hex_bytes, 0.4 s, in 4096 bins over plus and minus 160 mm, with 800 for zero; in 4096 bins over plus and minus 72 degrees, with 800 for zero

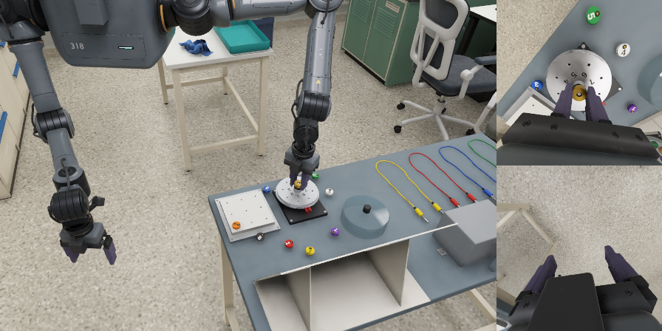R -411 860 597, 0 100 0, -100 0 6, 94. L 170 820 853, 1 100 0, 81 0 -58, 27. Base. Camera 1717, 1 66 75, 100 -1 0

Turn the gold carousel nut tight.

8008008008008008000008028018047FF7F9D45FFF800800800
